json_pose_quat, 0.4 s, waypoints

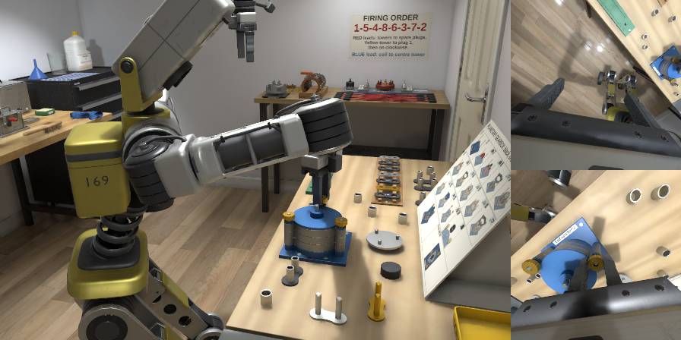R 432 -42 923, 0 0 -100, 79 61 0, 26. L 339 341 1229, 0 0 -100, 0 -100 0, 110. Base. Camera 54 -972 1366, 21 91 -35, 97 -24 -3
{"right": {"position": [0.432, -0.042, 0.923], "rotation": [0.001, -0.443, -0.897, 0.000], "gripper": 0.026}, "left": {"position": [0.339, 0.341, 1.229], "rotation": [0.000, 1.000, 0.001, 0.001], "gripper": 0.110}, "base": [0.000, 0.000, 0.000]}

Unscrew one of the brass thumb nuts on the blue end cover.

{"right": {"position": [0.434, -0.044, 0.923], "rotation": [0.001, 0.009, -1.000, 0.001], "gripper": 0.000}, "left": {"position": [0.339, 0.340, 1.229]}}
